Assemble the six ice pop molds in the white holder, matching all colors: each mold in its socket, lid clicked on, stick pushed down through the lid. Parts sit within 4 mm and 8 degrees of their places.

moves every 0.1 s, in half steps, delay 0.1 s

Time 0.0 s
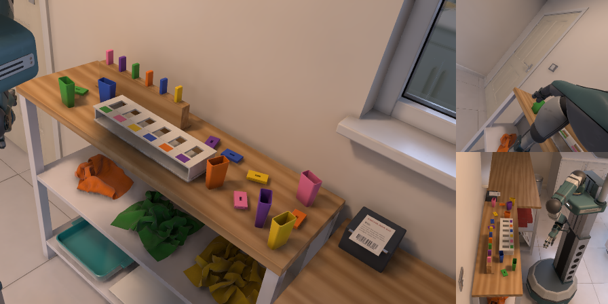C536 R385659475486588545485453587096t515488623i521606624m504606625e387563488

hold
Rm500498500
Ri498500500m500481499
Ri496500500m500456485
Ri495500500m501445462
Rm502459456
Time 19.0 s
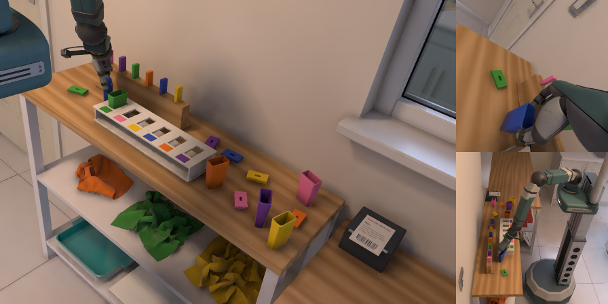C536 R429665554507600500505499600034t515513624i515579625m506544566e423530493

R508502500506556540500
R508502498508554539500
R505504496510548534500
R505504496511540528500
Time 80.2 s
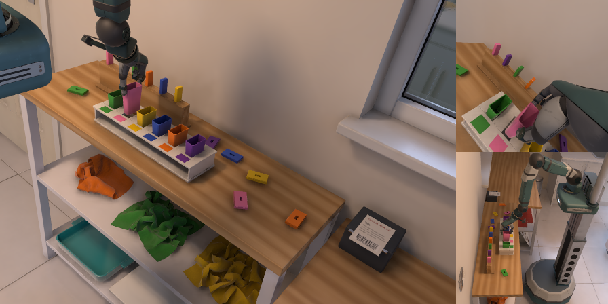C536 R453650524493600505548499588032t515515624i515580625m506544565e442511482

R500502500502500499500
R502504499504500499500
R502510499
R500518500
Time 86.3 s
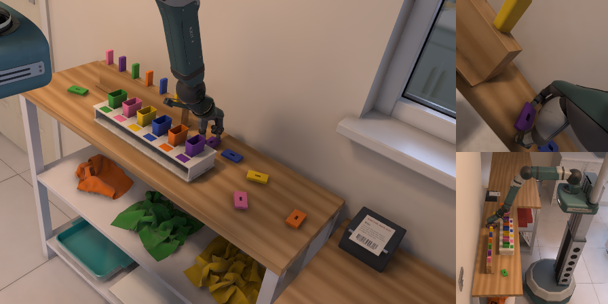C536 R514681515512599492556500583042t515507624i515584625m506544570e472547470

Rt500505500i500495500m500500504
R499500498i500495500
R499502496i500495500
Rt500499500i500499500
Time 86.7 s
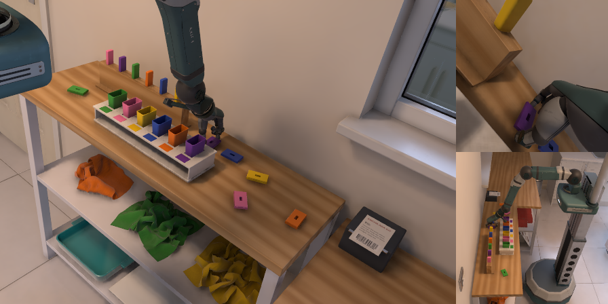C536 R514682515513599492556500583037t515510624i515581625m506544574e472547470

Rt500503500i500496500m500500499
Rt501508500i501492500m500500497
Rt501511499i501490499
R500496500m500500497
R500474500t501512499i501489499m500500497
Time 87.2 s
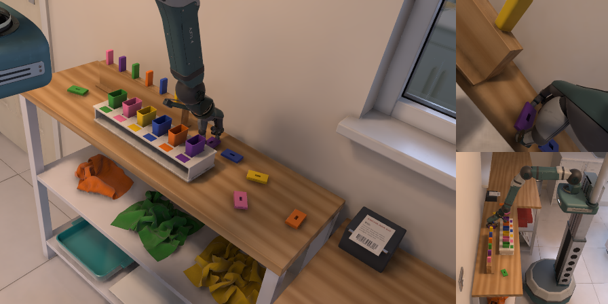C536 R514682515513599492556500583036t515511624i515579625m506544572e472547470

R499448498m500500497
R495424491m500500497
R492410481501502502500m500500497
R487408464501504502500
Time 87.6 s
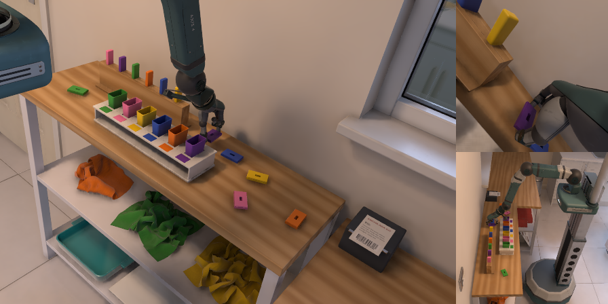C536 R514670514513599492556499583035t515511624i516579626m506544568e472532469

R479420446501506502500m500500497
R472444427500508500500
R466468414500508500500m500500497
R465488412499510502500
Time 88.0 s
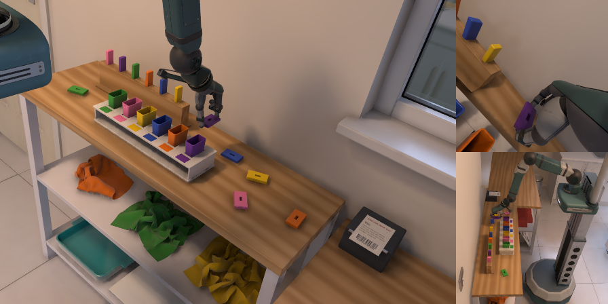C536 R508655499512599492560499580035t515511624i516579626m506544564e471517464

R470500421499510502500
R478510440500508500500m500501499
R486516460
R494512481
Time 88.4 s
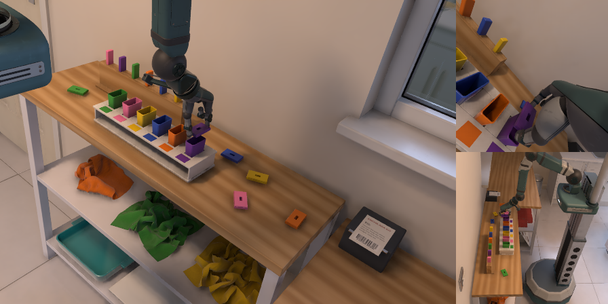C536 R503655487511599492564499577036t515511624i516579626m506544563e474516460

hold
hold
hold
R501506498501502502500
R501512498
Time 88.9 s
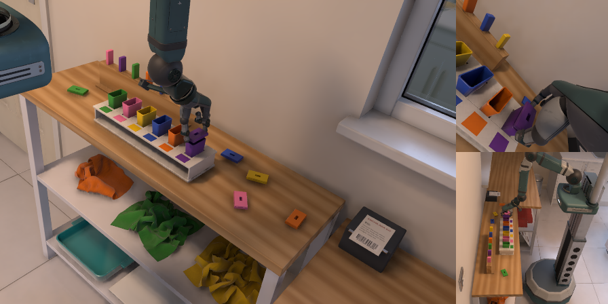C536 R503656486511599492565499576036t515511624i516579626m506545562e474517460

R501514498
R500512500t500508500i500492499
Rt500503500i500497500
Rt500499500i500501500
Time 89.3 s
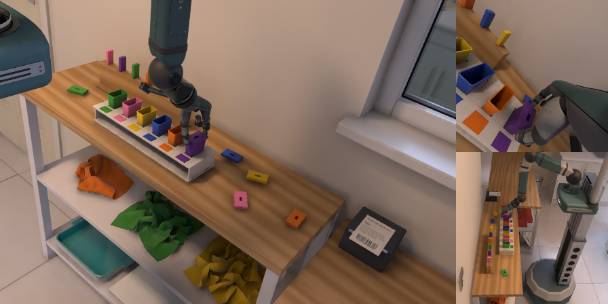C536 R503659485511599492565499576036t515511624i515579626m506545562e475519461

Rt500497500i500503500
Rt500495500i500504500
hold
Rt500499500i500504500m500500502
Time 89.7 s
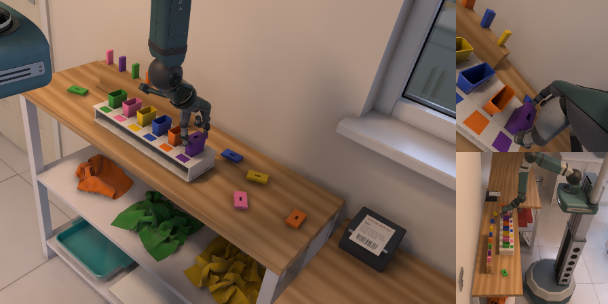C536 R503659485511599492565499576043t515506624i515584626m506545562e475519461

R500496500m500499506
R500482500m500498507
R496472495m500499507
R475478472500502500500m500500506
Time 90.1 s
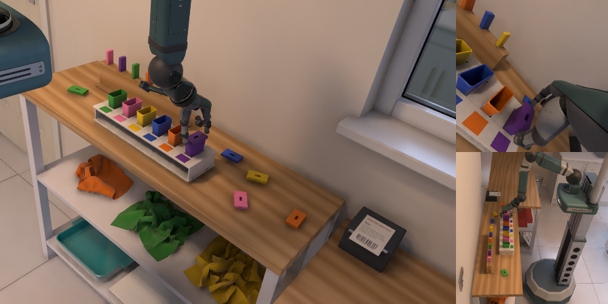C536 R502656485511599492565499576043t515507624i515586626m506543570e474516460

R456490453
R466504462500502500500
R487512485m500500501
R499520498
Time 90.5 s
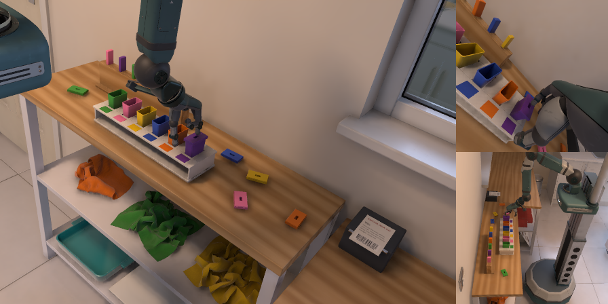C536 R496656478511599492566499575043t515507624i515586626m506543574e475515459

R500522500
R498522499
R499526498i501500500
R502526499
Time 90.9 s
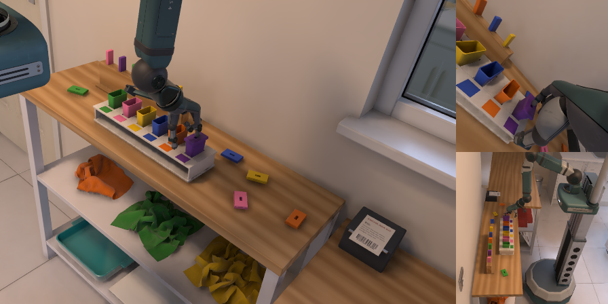C536 R496657479513599494566496575043t515507624i513587625m506543574e475518460

Ri502499501
Ri503499501
R501522496
R501518498i504499501
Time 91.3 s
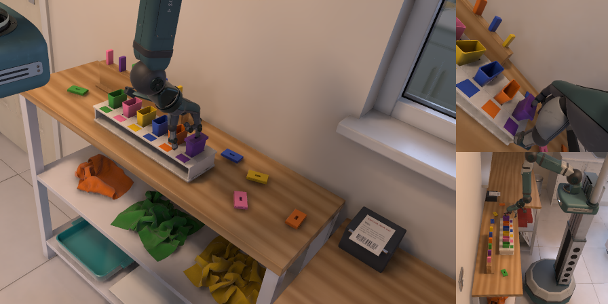C536 R496658479514599494566495575043t515507624i513587624m506543574e475519460

R501496498i504499502
R507472502t501504500i503492501
R535458521495502506500t500504500i500494500
R562458540499504504500t500504500i498497499
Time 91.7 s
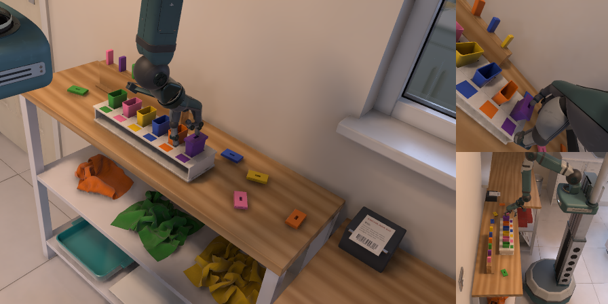C536 R501652481511599492567498574037t515510624i516581625m506543574e474513458

R581478553501506504500t500504500i499497500
R589498559501506504500t500504500
R587518560501506504500
R582532557503506503500i500497500
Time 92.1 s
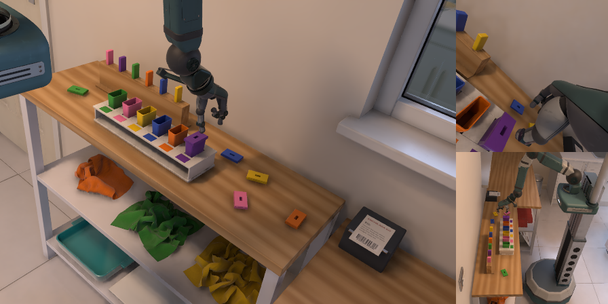C536 R518653494507599492570500571032t515514624i515578626m506543574e475514458

R571554548502506501500t500506499i500493499m500500498
R560574538502506501500t500501500i500501500m500500501
R541586525502504501500i500502500m500500501
R524588516502504501500
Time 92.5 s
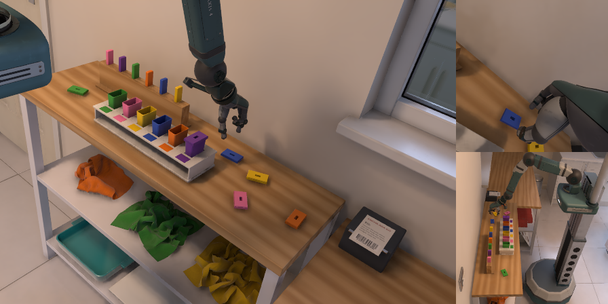C536 R529668501505600493573501569029t515516624i515577625m506543574e479532460

R511576507i500501500
R502558501
R500532500
R500512500
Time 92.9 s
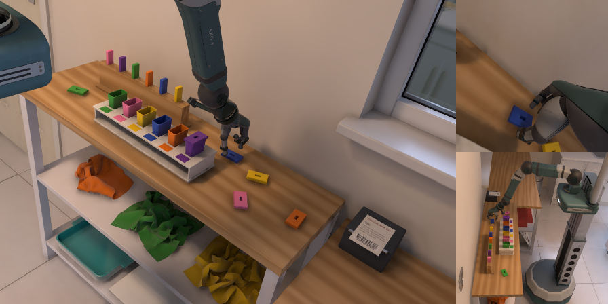C536 R530678502505600494573501568030t515516624i515578625m506543574e480545460

hold
hold
R500510500
R500518500t500505500i500495500
R500518500
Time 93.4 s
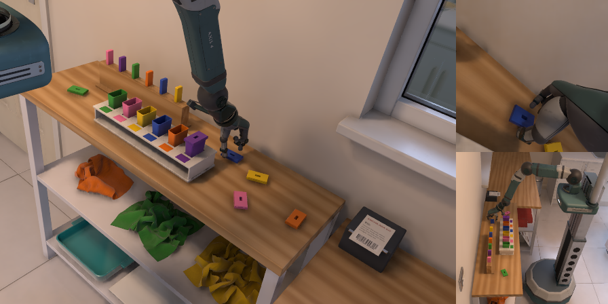C536 R530679502505600494573500568030t515516624i515578625m506543574e480547460

R499512498t500505500i500495500
R500506500t500504500i500495500
R500504500t500504500i500495500
Rt500504500i500495500
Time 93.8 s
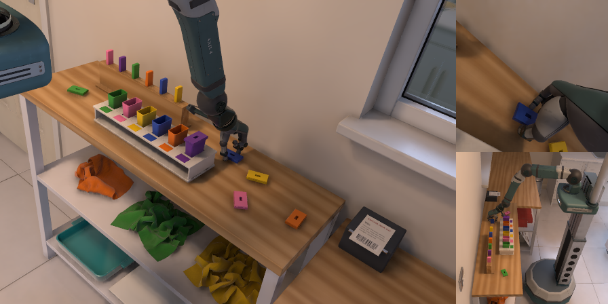C536 R530682502505600494573500568020t515522624i515571626m506543574e480549460

Rt500499500i500499500
Rt500503499i500497499m500500499
Rm500500497
Rt500505499i500496499
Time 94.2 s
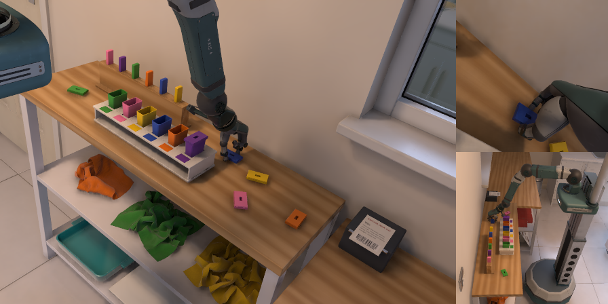C536 R530682502505600494573500568019t515522624i515569625m506543573e480549460

R498500501496490493500m500500497
R497502503490476486500m500500498
R497502503484466482500m500500498
R496502501481462479500
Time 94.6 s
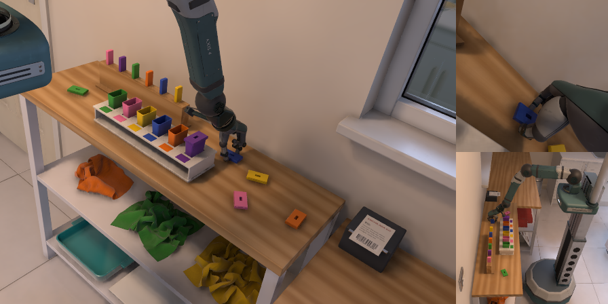C536 R530682502512599490565499576019t515523624i515569625m506543570e479549461

R496502501485466479500
R494502502488474483500t500502500i500497500
R496500501495486489500t500501500i500499500
R498498501t500499500i500501500
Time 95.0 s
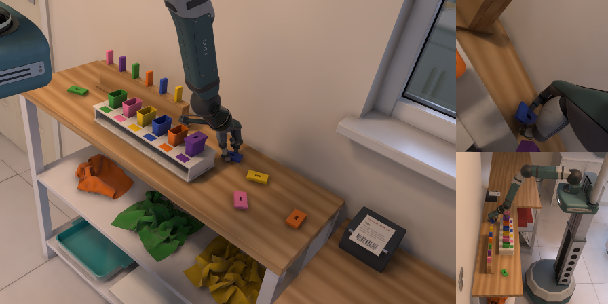C536 R530682502529594485547500588019t515522624i515570625m506543569e478549462

R500498500t500497500i500503500
hold
Ri500503500m500500501
Rm500500503
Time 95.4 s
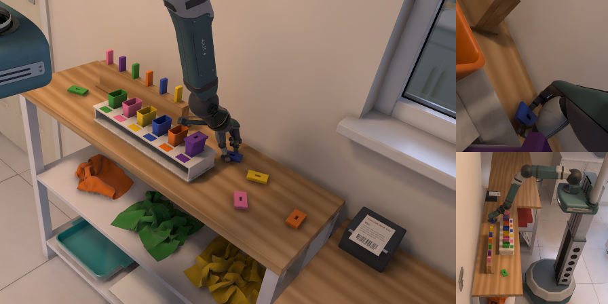C536 R530682502530594485547500588023t515520624i515573625m506543570e478549462

R500496500m500500504
R502486499503506503500i500501500
R501476498511516507500t500494500i500506500
R503478495521530513500t500482500i500517500m500500501
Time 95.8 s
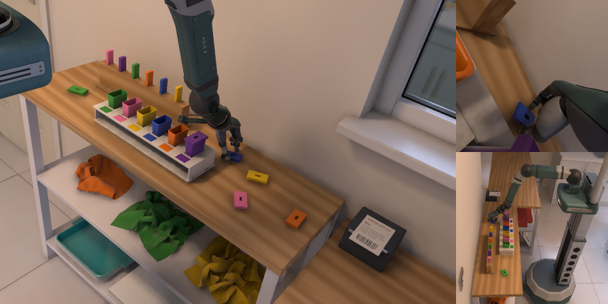C536 R530679502527595487551498586026t515519624i515575625m506543573e479546462

R503486495529542519500i500516500
R505492494532546522500
R505492494534548521500
R504494493535548521500
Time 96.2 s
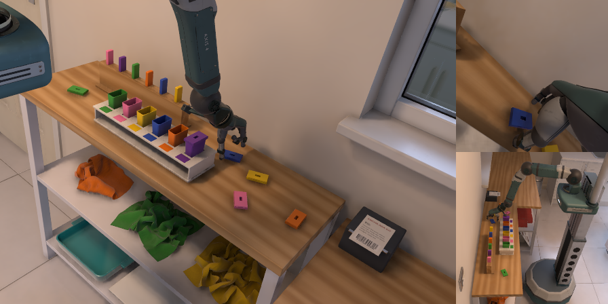C536 R530677501510599502576491564050t515502624i515591626m506543574e480545460

R504496493535548521500
R502500493535546521500
R502504493535546521500
R502508493535544521500
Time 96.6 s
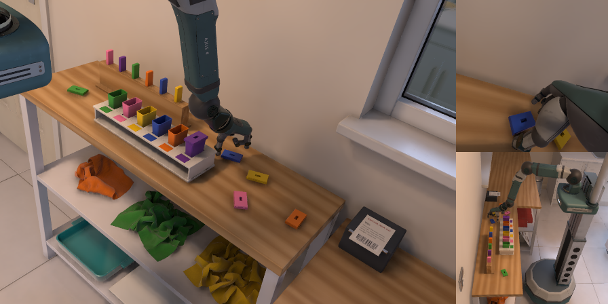C536 R530677501500597526594491532051t515502624i515591625m506543574e481546458

R502508493533542519500
R501508496528534517500
R501506496521524513500
R501504498510512505500
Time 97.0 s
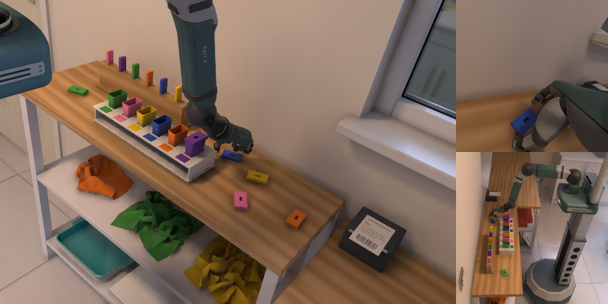C536 R530678501498589546600500505051t515502624i515591625m506543574e482548457

R499502498504504501500
R500500500
R500500500
R500502500
R500510500
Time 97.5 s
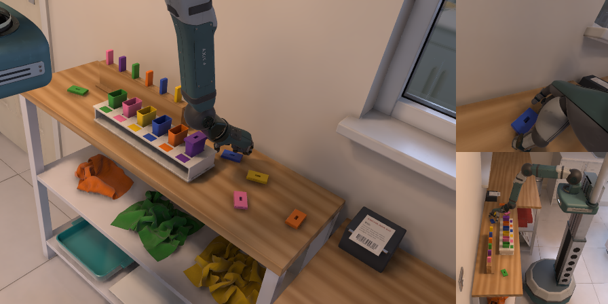C536 R530678501498588547600500505051t515502624i515591625m506543574e482549457

R500518500498500501500t500506500i500496500
R500518500
R500512500t500506500i500496500
R500506500500500500500t500505500i500496500
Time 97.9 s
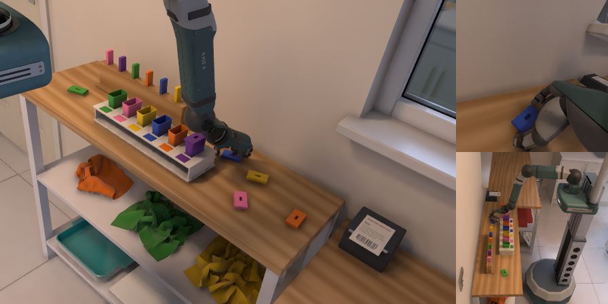C536 R530681501498588547600500505044t515506624i515588625m506543574e482552457

R500504500t500505500i500495500
Rt500505500
Rt500501500i500499500
Rt500502500i500497500m500500499
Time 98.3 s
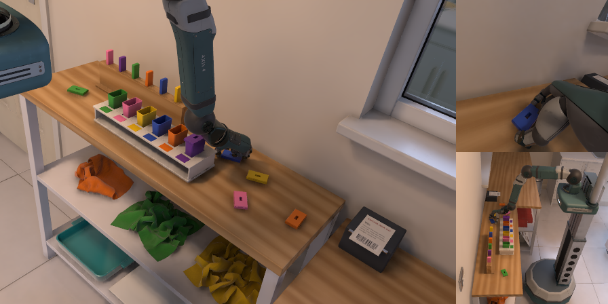C536 R530682501498588547600500505039t515510624i515585625m506543573e482553457

Rt500503500m500500497
R500500500498498499500
R501500502487488498500m500500497
R502500506474474497500
R500500508465462494500
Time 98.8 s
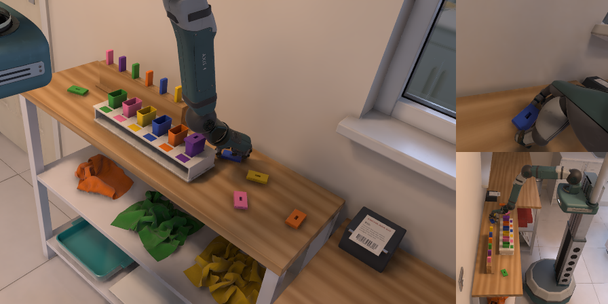C536 R530682501495592538599500514039t515510624i515585625m506543570e482551458

R500498508462456491500
R498498507463452488500
R498500507464450486500
R498500507468450483500
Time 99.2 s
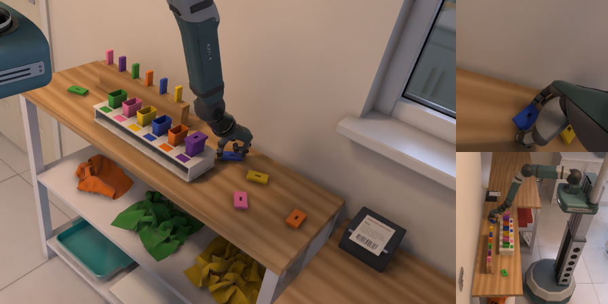C536 R530682501497600507586499550039t515510624i515585625m506543570e481549459

R497500505470450482500
R495500506473456481500
R495500506480464483500
R497500503489478491500t500501500i500499500
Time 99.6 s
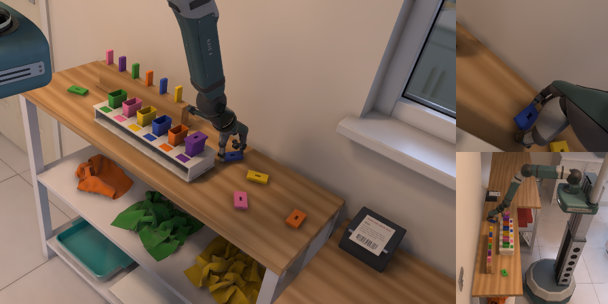C536 R530682502508599492569500572039t515510624i515585625m506543570e480549461

R500498500t500499500i500501500
R500498500500500500500t500497500i500503500
hold
Rt500497500
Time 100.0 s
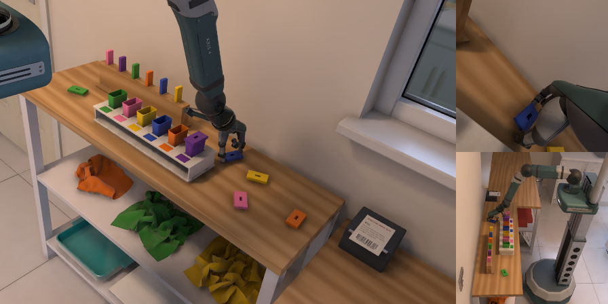C536 R530682502510599490567500574042t515508624i515587625m506543570e479549461

Rm500500502
Rt500505500i500495500m500500504
R502500499m500500504
R501500498i500495500
R501500498t501501500i501499500
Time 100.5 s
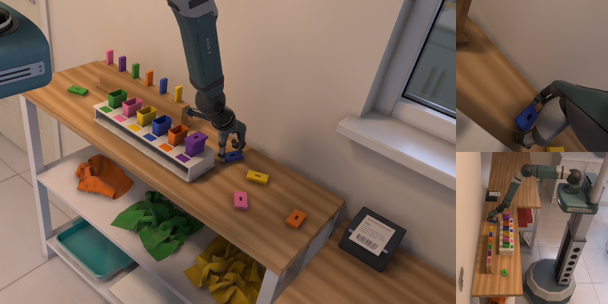C536 R530682501510599490567500574039t515510624i515584625m506543574e480549461

Rt501505500i501495500m500500499
Rt501509500i501491500m500500497
Rt500510500i500489500
R500496500t500511499i500489499m500500497
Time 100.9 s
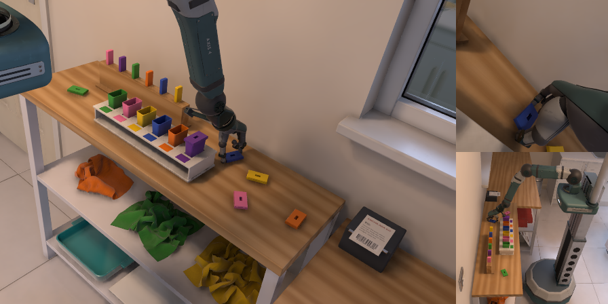C536 R530682501510599490567500574037t515511624i515583626m506543572e480549461

R498474501m500500497
R496446501t501511499m500500497
R490422501500498500500m500500497
R479408500500496500500
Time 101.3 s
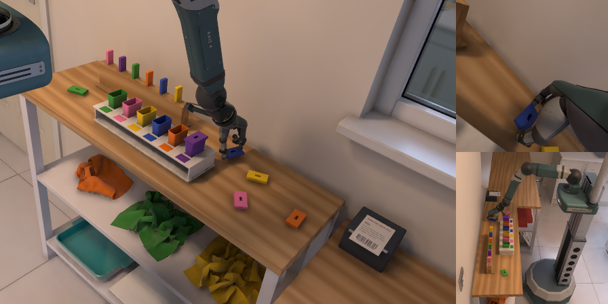C536 R529674501510599491567500574036t515511624i515582625m506543568e479539461

R459408502498494501500m500500497
R441418505498490501500
R421442507498488501500m500500497
R406462507498486501500
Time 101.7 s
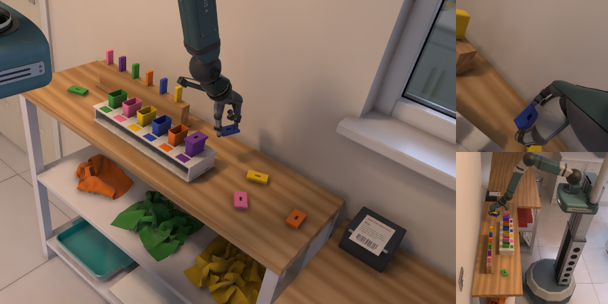C536 R520656502511599491563500578036t515511624i515582625m506543565e474520462

R398478508498484501500
R396486508498482501500m500501499
R394492509500480500500
R395494511500480500500
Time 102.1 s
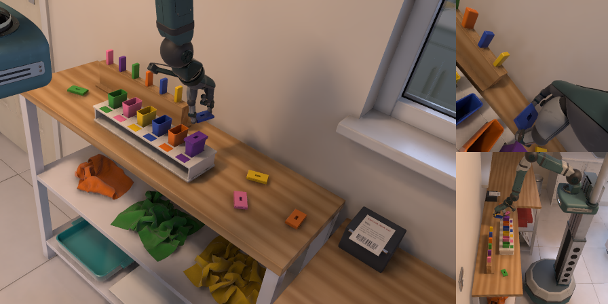C536 R499652503513599491553501585037t515511624i515582625m506544563e466513467

R401502511498482501500
R412514508499484502500
R439526506501488502500
R466530504500494500500
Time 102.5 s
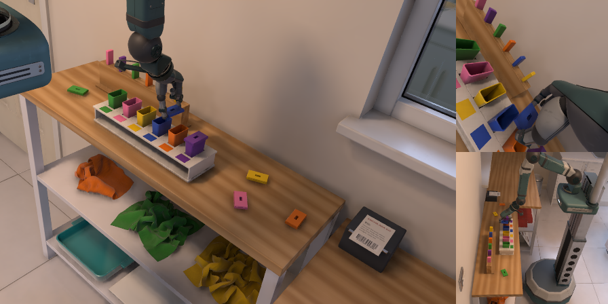C536 R480653504514599493542501591037t515511624i515582625m506544563e459513473

R486520502
hold
R499500502500500500500
hold
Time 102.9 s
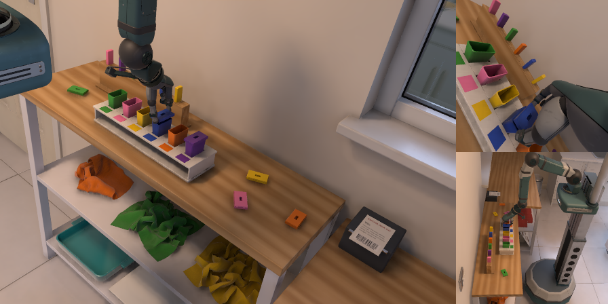C536 R477657505513599493540501592037t515511624i515582625m506544563e458516475

hold
hold
R500506500
R500510500
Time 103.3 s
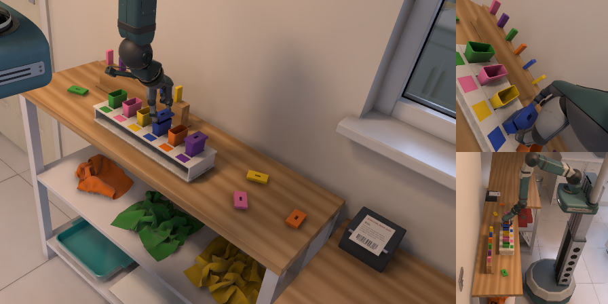C536 R477657505513599493540501592037t515511624i515582625m506544563e458516475

R502512501498500501500
R502512501t500508500i501492500
Rt500503500i500497500
Rt500499500i500501500
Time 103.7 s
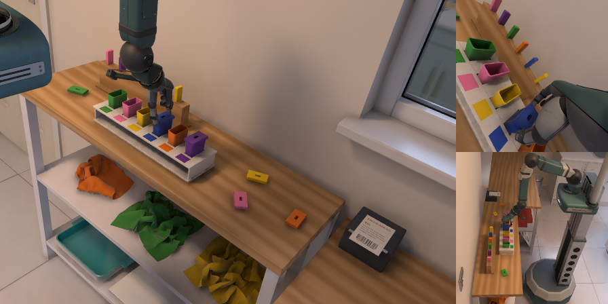C536 R478659505513599492540502592038t515511624i515582625m506544563e459518475

Rt500497500i500503500
R499500498t500495500i500504500
hold
R500498500m500499503
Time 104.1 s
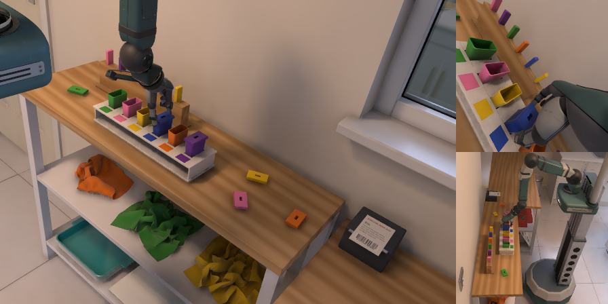C536 R478659505513599492540502592044t514507624i515587625m506544563e459518475

Rm500500506
Rm500500506
R500492500m500500506
R500474500m500500505
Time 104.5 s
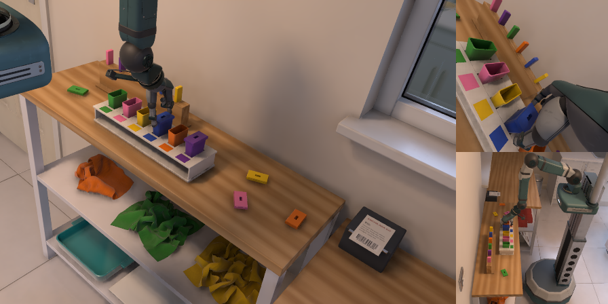C536 R478659505513599492540502592045t515505624i515587625m506544570e459517475

R492470480m500500504
R478480448500504500500
R476498440
R488508466m500500501
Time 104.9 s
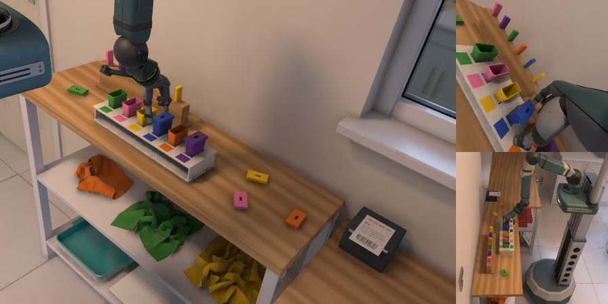C536 R474654497513599492542502591045t515505624i515587625m506544574e459513473

R497516489
R500520500
R500522500
R499524498i501501500
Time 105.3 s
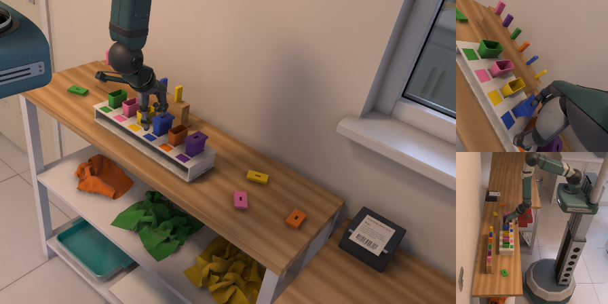C536 R474657496514599493542500591045t515505624i513587625m506544574e460516474

R501524498
Ri503501501
hold
R501522498i504501502
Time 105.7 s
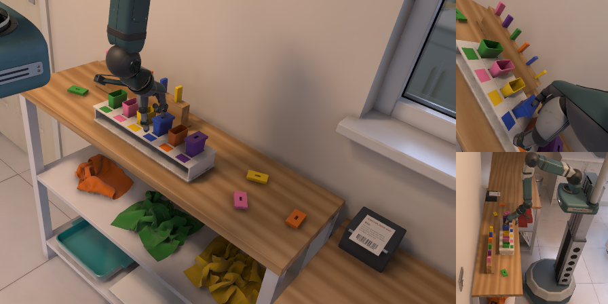C536 R474657496515599495542498591045t515505624i513587625m506544574e460517474

hold
R501506498493502506500i505502501
R504478499i505502501
R525456494498512507500t500499500i504503500
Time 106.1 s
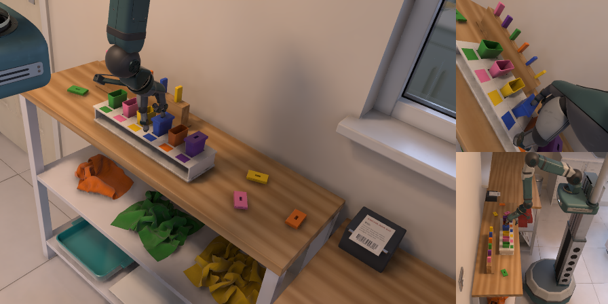C536 R474656496514599494542500591046t515505624i517588626m506544574e459515474

R562444485505530509500i500502500
R593460474512544511500i498501499
R611486473516552512500i497500500
R617506473519554513500
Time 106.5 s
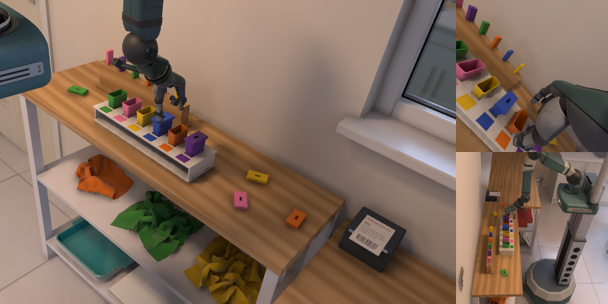C536 R490648493506600499566497575047t515505624i516590625m506544574e466508464

R617516471521556513500
R615520467524556511500
R613526466526556511500
R611532467528554508500
